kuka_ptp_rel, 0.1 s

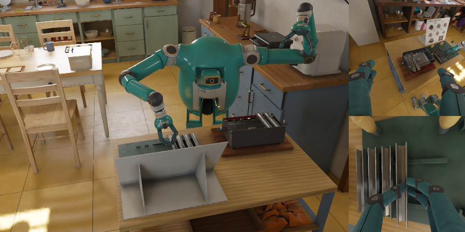R joints 72 61 -56 91 86 -72 114, 557 -205 45, 18 28 -94, 33 -92 -21, 0, tips 0 -9 144, 12 6 146, -12 6 146. L joints 4 85 83 117 -66 109 -64, 270 420 430, 72 -26 -65, -24 -96 12, 126, tips 0 75 145, 12 -74 147, -12 -74 147. Torso joints 469. Base. Camera 1813 -82 940, -86 -7 -51, -6 100 -3

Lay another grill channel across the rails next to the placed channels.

R: PTP_REL {A1 1.10, A2 0.36, A3 0.64, A4 0.08, A5 0.84, A6 -1.41, A7 0.19}
L: PTP_REL {A1 -0.01, A2 0.04, A3 -0.06, A4 0.01, A5 -0.01, A6 -0.06, A7 0.02}
